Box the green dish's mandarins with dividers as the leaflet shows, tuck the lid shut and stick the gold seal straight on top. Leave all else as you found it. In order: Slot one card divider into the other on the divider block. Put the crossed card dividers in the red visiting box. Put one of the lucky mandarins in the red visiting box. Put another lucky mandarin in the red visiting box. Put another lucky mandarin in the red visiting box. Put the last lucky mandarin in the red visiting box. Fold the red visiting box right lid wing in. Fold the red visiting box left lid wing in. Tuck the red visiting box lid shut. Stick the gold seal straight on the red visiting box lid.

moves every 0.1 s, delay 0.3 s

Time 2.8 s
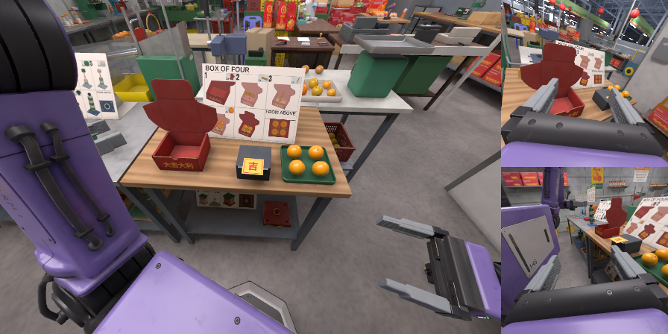C548 R558579272408507538537489592094e618595170 L421561333563507577577490437094e453507285 E526548

hold
R500498500 L500498500
R500494500e500494500 L500494500e500494500
R500488500e500487500 L500488500e500487500
R500481500e500480500 L500481500e499480501
R500476500e500477500 L500476500e500476499
R500470500e501474501 L500470500e502474497
R500470500e501474501 L500470500e502474497
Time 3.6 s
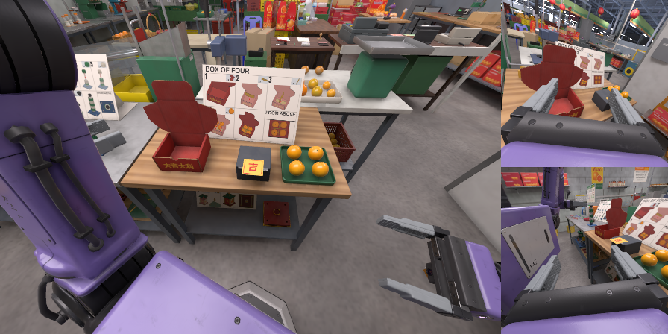C549 R558578272408507538537489592094e618595170 L421560333563507577577490437094e453507284 E526548

R500472500e501474500 L500472499e501475498
R500475500e500476500 L500475500e500476500
R500476500e500476500 L500476500e500476500
R500475500e500476500 L500476500e500476500
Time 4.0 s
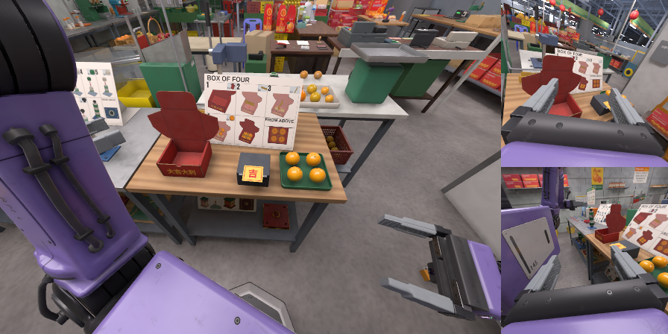C548 R558577272408507538537488592094e618593171 L421559333563507577577490437094e454505284 E526548

R500477500e500476499 L500477500e499476500
R500476500e500476500 L500476500e499476500
R500476500e500476500 L500476500e499476500
R500476500e500476500 L500476500e500476500
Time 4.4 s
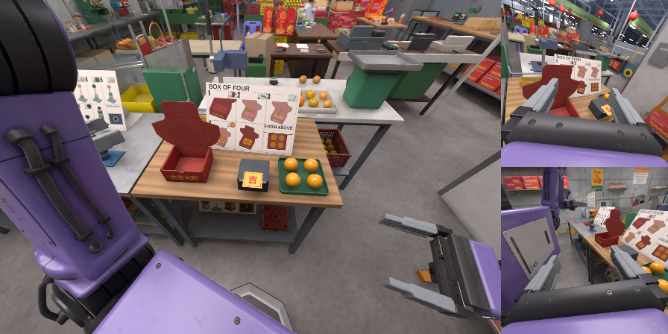C548 R558577272408507538537489592094e618593171 L421559333563507577577490437094e454505283 E526548

R500477500e500476499 L500477500e500476501
R500477500e500476500 L500476500e500476501
R500475500e500476500 L500475500e500475500
R500475500e500476500 L500475500e500475500
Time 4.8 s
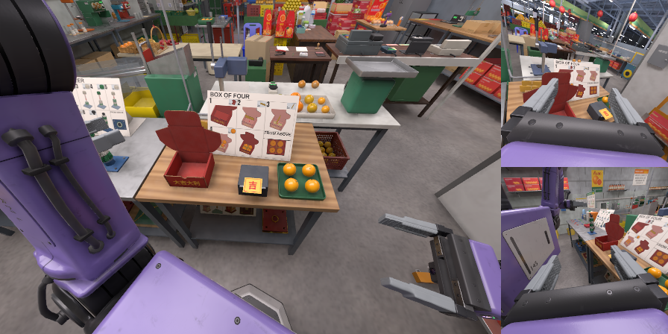C548 R558577272408507538537489592094e618593171 L421559333563507577577490437094e454505283 E526548

R500476499e500476499 L500476500e499475500
R499480499e499476499 L500480500e497476503
R499485500e499480498 L500485500e496480505
hold
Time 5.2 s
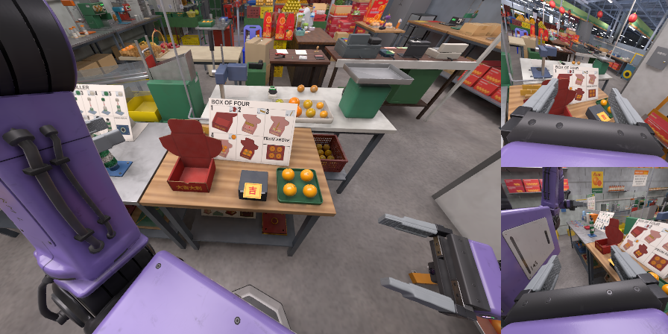C548 R558577272408507538537489592094e618594171 L421559333563507577577490437094e454505283 E526548

R500497501
R501499500 L500499500
hold
hold
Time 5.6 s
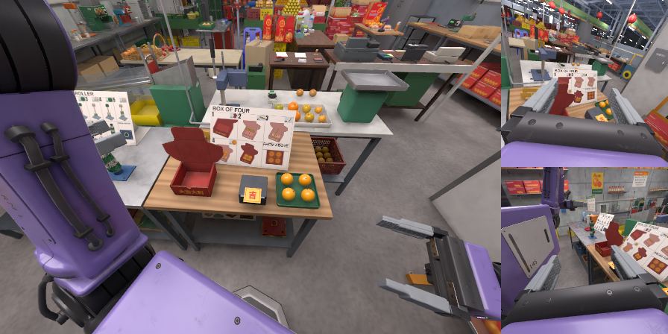C548 R558579272408507538537489592094e618595170 L421561333563507577577490437094e453507285 E526548

hold
hold
L500501502
L503504505497501498500
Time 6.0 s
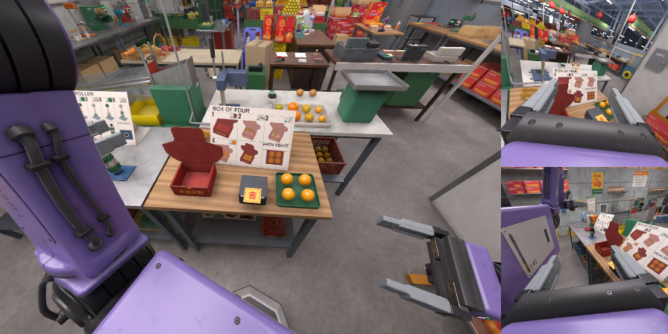C548 R558579272408507538537489592094e618595170 L421561333563507577577490437094e453507285 E526548

L507510511494503496500e496501504
L512518518490505493500e493501506
L518527525486507492500e490502508
L526536529483508492500e490504511
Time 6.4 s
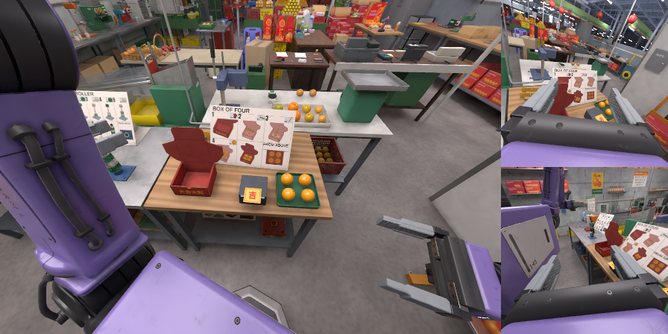C548 R558579272408507538537489592094e618595170 L422562334565508576576486437094e453507286 E526548

L535544531480510493500e489505513
L544551530477512495500e488506515
L553556527476514498500e488507516
L561559521477516501500e488508515
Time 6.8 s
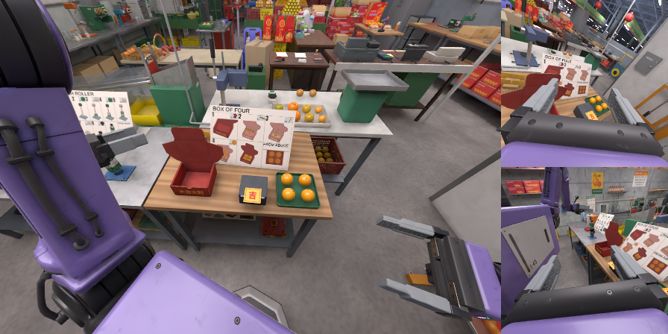C548 R558579272408507538537489592094e618595170 L431574344573514566567466434094e448508289 E526548

L568559514479518505500e488508515
L571556507483520509500e489508513
L572549501488521512500e490507512
L569542497494520514500e490507510
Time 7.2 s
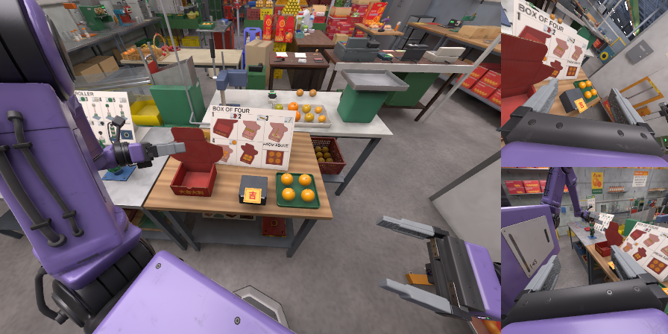C549 R558579272408507538537489592094e618595170 L452595353585530544553446434094e443511295 E526548

L565532495499519514500e491506509
L558523495503518513500e491506507
L550515497505516511500e492505506
L542509498507513509500e493505505
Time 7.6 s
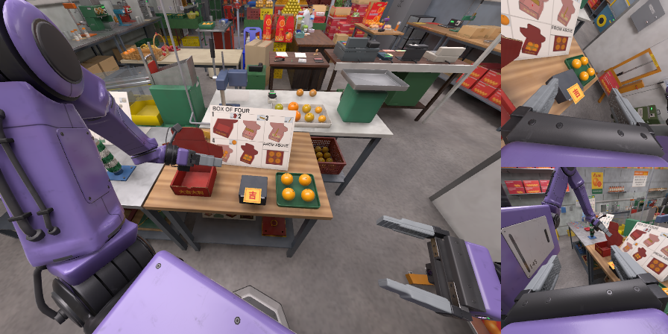C549 R558579272408507538537489592094e618595170 L478611353587546517543446428094e439514300 E526548

L533504499507510507500e495503503
L523501499506507504500e497502502
L513500500504503502500e498501501
L506500500502501501500e499500500
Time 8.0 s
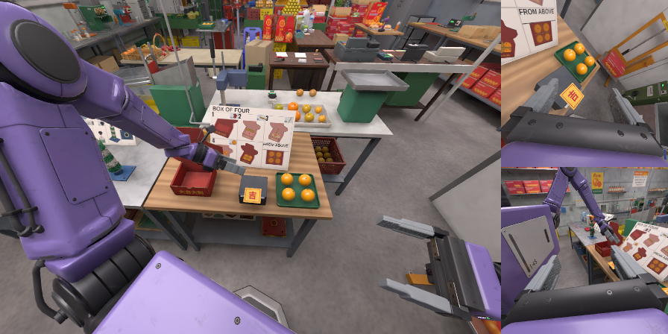C549 R558579272408507538537489592094e618595170 L494616352583556506535457417094e436516302 E526548

hold
hold
hold
L500500501
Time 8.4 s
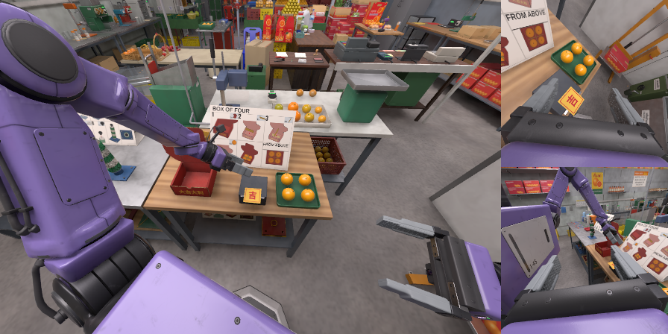C548 R558579272408507538537489592094e618595170 L498616352582557506533461414094e436517303 E526548

L503502502501500500500
L508505504502499500500e494505505
L513509505503497501500e489509509
L517512507505496501500e485512512
L520514508506496502500e483516514
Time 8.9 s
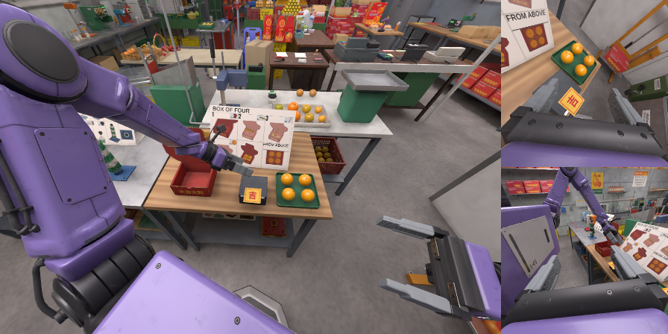C548 R558579272408507538537489592094e618595170 L499616353582557506534462414094e435517304 E526548

L522515509506495503500e480520516
L522513510506494504500e477524516
L521512509506493506500e474526515
L517510509506493508500e472530514
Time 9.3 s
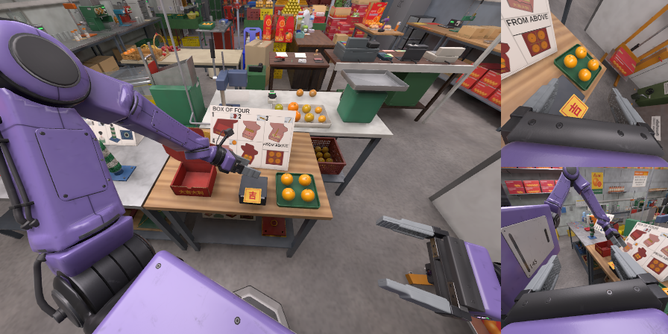C548 R558579272408507538537489592094e618595170 L506621356580558514539468414094e429523309 E526548

L512507507505494509500e471532512
L506503506503494510500e470534510
L500500504501495511500e470534507
L494498503499495512500e471534504
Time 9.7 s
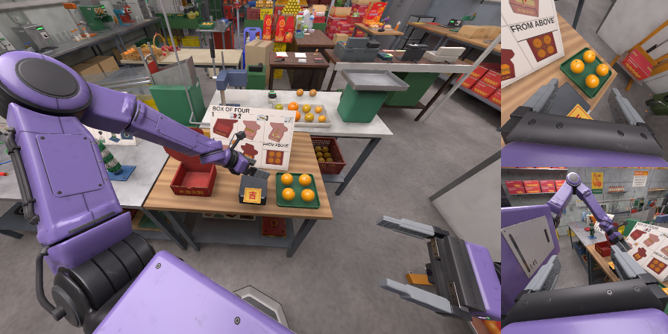C548 R558579272408507538537489592094e618595170 L513625359573564525548478415094e420533314 E526548

L488496501497497512500e473533501
L484495499496498511500e476531499
L482494497495499510500e478528497
L481494495495499509500e482524496
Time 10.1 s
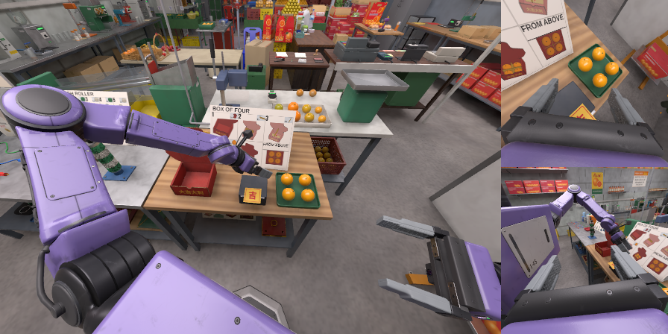C548 R558579272408507538537489592094e618595170 L512625360563572529555485418094e412543316 E526548

L482494495495499508500e484520495
L484495496495500506500e489516496
L488497497496500504500e493511497
L493498498e496506498
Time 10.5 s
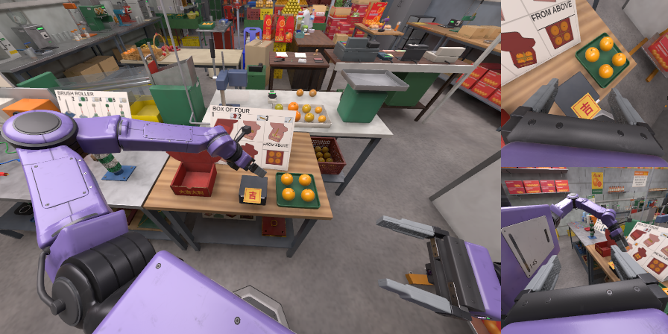C548 R558579272408507538537489592094e618595170 L505622359552582525559488420094e402555314 E526548

L497499498499500501500e499502499
Le500501500
L500500500
hold
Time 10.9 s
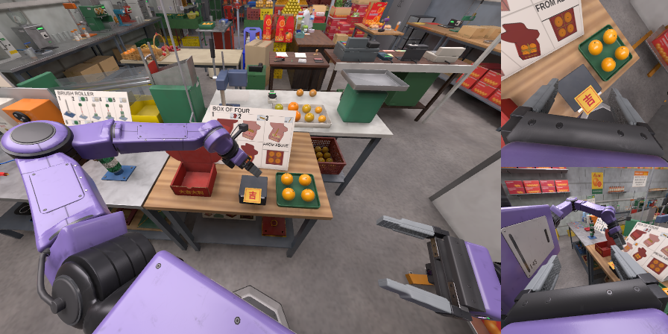C548 R558579272408507538537489592094e618595170 L502621358549584522559487420094e399558313 E526548

hold
B501500499
B505500492
B513500480
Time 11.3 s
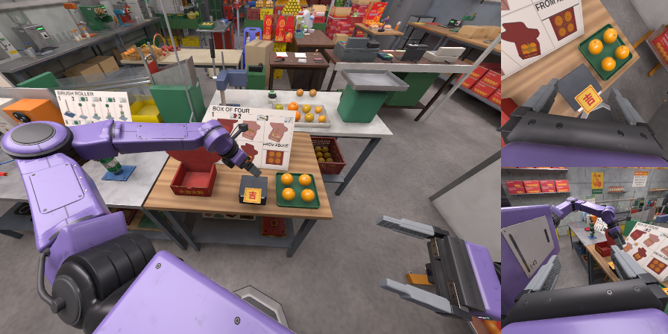C548 R558579272408507538537489592094e618595170 L502621358549584522559487420094e399558313 E526548

L502500501 B522499466
B531499453
B538498442
L503501501 B544497434
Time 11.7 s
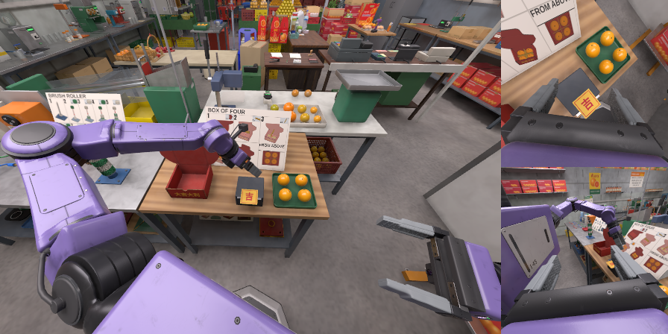C548 R558579272408507538537488592094e619595171 L502621358549584523559487420094e400558314 E526548

B548497427
R502500499 B551497424
B552496422
B551496421
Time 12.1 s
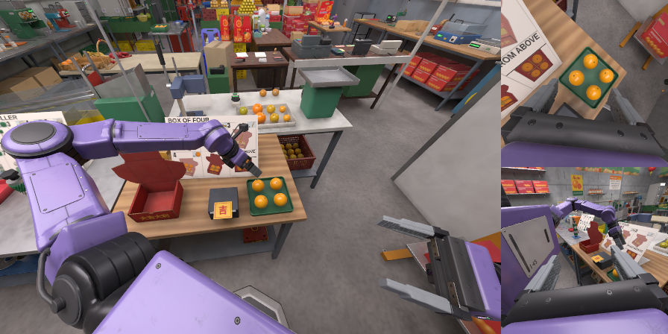C548 R558579272408507538537489592094e618595170 L502621358549584522559487420094e400558314 E526548

B549496427
B545497434
B539498442
B532498452
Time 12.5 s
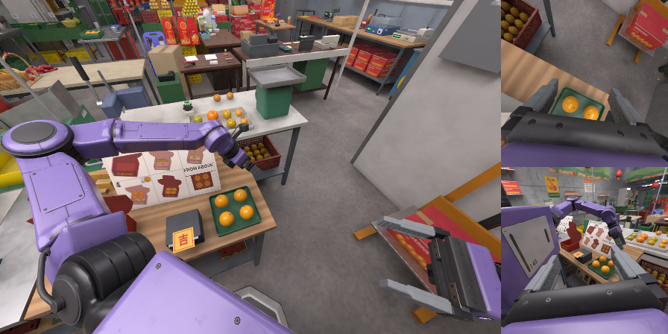C549 R558579272408507538537489592094e618595170 L502621358549585522559487420094e400558313 E526548

B525499463
R498499498 L498499498 B516499477
B506499490
R497499499 L496499499500500500500 B497499493
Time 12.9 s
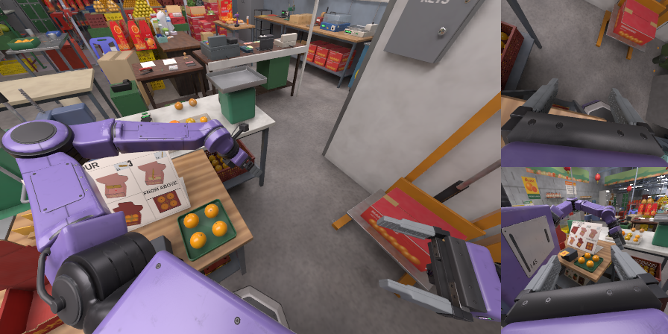C549 R558579272408507538537489592094e617595170 L502621358549585522559487420094e400558313 E526548

R497499498 B489500487
B481500475
L501499498 B473500464
B466501455
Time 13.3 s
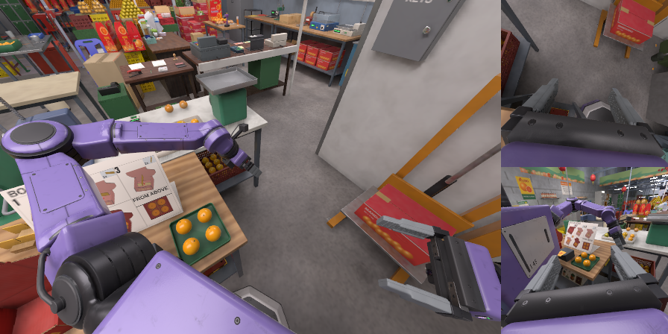C549 R558579272408507538537489592094e618595170 L502622358548585522559487420094e400558313 E526548

R500499497 L501498497 B460502445
R499499497 L500499498 B454502438
L500499499 B448503432
B443504425
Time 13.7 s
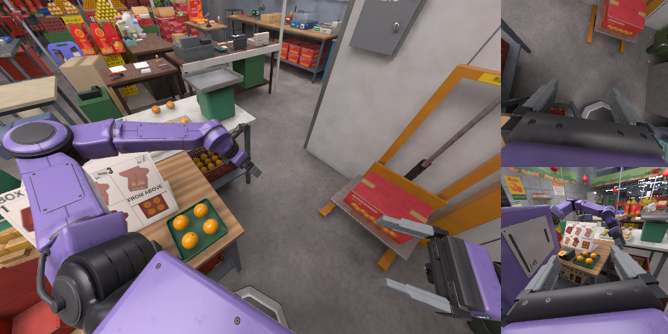C549 R558579272408507538537489592094e618595170 L502621358548585522559487420094e399558313 E526548

L500499499 B439505420
B436505418
R499500499 B434505416
B433506415
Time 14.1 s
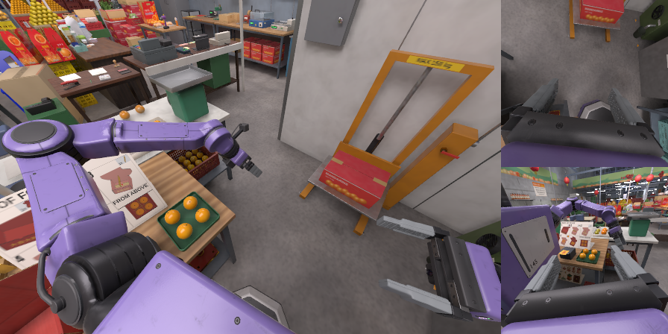C549 R558579272408507538537489592094e617595170 L502621358548585522559487420094e400558314 E526548

B433506415
B434506417
B435505420
L499500500 B438505423
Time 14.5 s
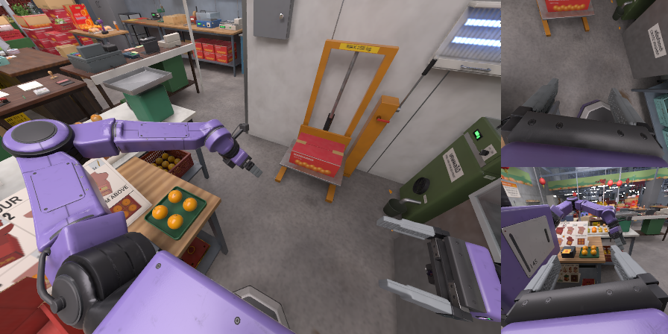C548 R558579272408507538537489592094e621595177 L502621358548585522559487420094e398558314 E526548

B441505427
B446504433
B451504441
L499501502 B457503448
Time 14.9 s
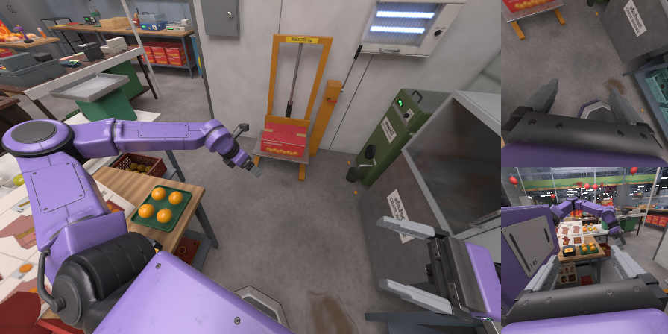C548 R558579272408507538537488592094e618595171 L502621358548585522559487420094e400558314 E526548

B464503456
B471502466
B478502475
R500500503 L499501502 B486501485
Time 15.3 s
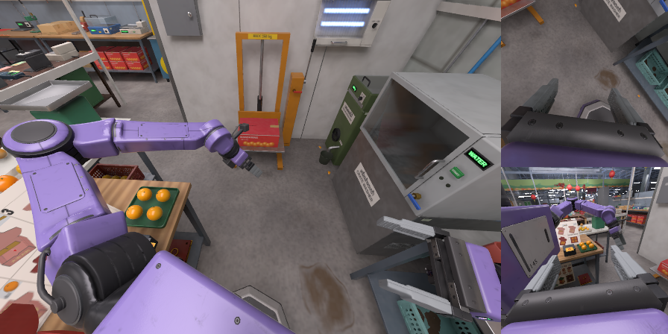C548 R558579272408507538537488592094e619595174 L502621358548585522559487420094e399558315 E526548

hold
L499501502 B499501502
B500501509
B500501519
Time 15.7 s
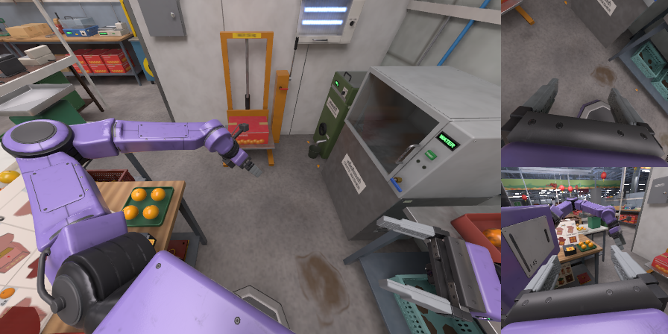C548 R558579272408507538537488592094e618595171 L502621358548585522559487420094e400558314 E526548

B500501529
R498500499 L498499499 B500501539
R498500501 B500501547
B500501556
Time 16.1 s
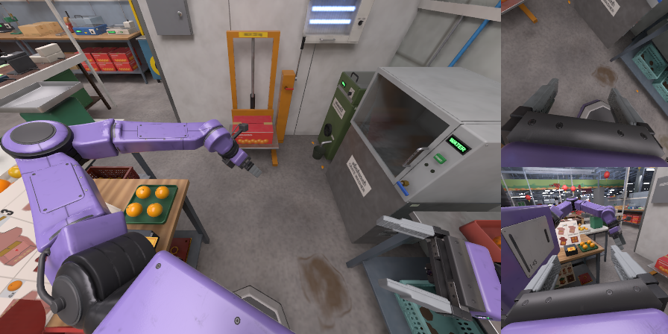C548 R558579272408507538537489592094e618595170 L502621358548585522559487420094e399558314 E526548

L499501500 B500501562
B500501569
B500501574
L499499500 B500501578
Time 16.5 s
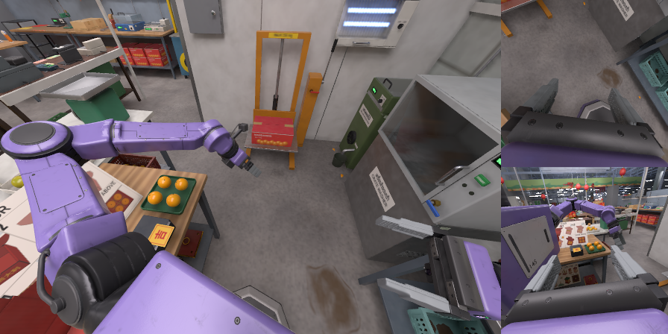C549 R557579272408507538537489592094e618595170 L501621358548585522559487420094e399558313 E526548

B499501581
B499501584
B499501586
R499500500 B499501586
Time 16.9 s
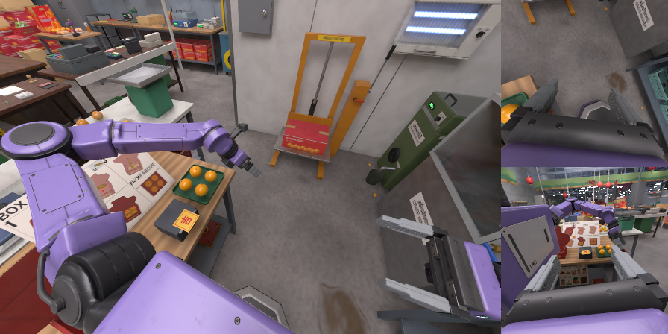C549 R558579272408507538537489592094e618595170 L501621358548585522559487420094e399558313 E526548

B499501584
B499501582
B499501579
B499501575
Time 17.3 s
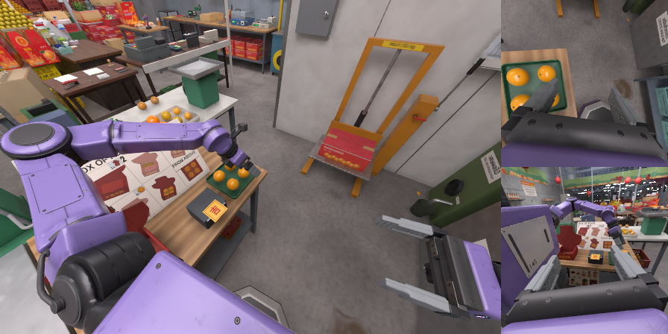C549 R557579272408507538537489592094e618595171 L501621358549585522559487420094e399558313 E526548

B499502570
B499502563
B499502556
R501500499 L501500500 B499502549
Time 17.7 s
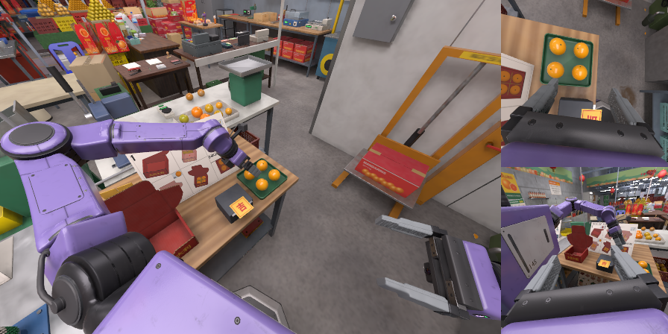C549 R557579272408507538537489592094e618595171 L501621358549585522559487420094e399558313 E526548

B499502541
B500502532
L501500499 B500502523
B500502512
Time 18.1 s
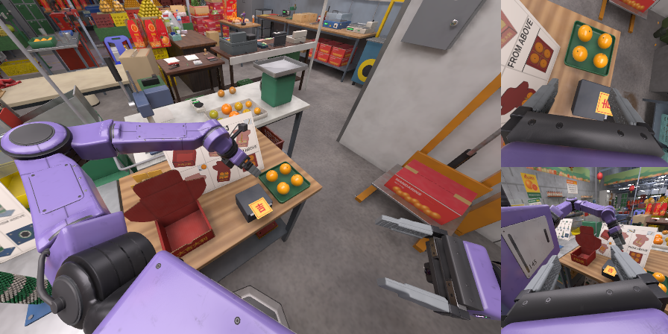C549 R558579272408507538537489592094e618595170 L501621358549585522559487420094e399558313 E526548

R501500499 L502500500
hold
hold
hold
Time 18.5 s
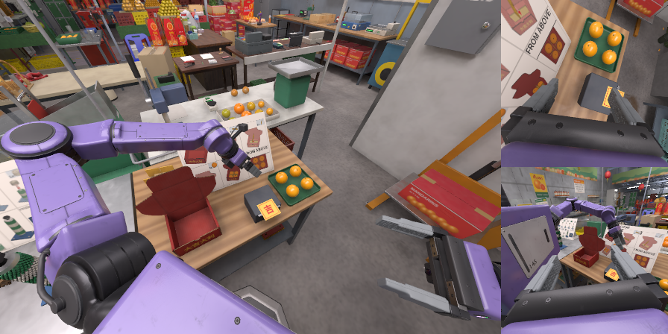C549 R558579272408507538537489592094e618595170 L502621358549585522559487420094e400558313 E526548

hold
R506510514495500494478 L482487502496500498470 B500500500
R512520528490499488460 L465474503491500496460
R514529539486498484463 L452465504489501495460
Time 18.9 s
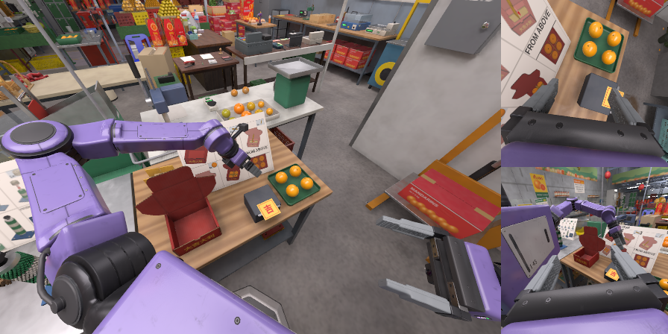C548 R558579272408507538537489592094e618595170 L502621358548585522559487420094e400558313 E526548

R510533544485498484470 L449466503489501495474
R505536549485498485500e514418564 L447469503490502495500
R497538551485498487500e506436574 L446473501491502496500
R484534550487497490500e501462578 L444479500493503497500
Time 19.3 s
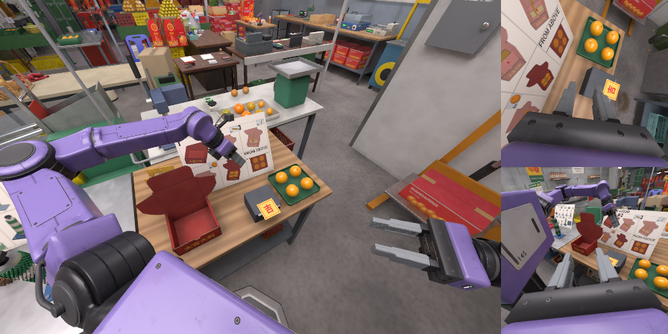C548 R562588284410527533533497594024e627573184 L487611359553584513558475422028e389569305 E526548

R472529549488497493500e497485577 L441486500494503498500
R462520547491496497500e494501573 L439496501495504498500
R456512545493496501500e491513568 L438505501497504499500
R453503544496495505500e488522563 L439513501499504500500
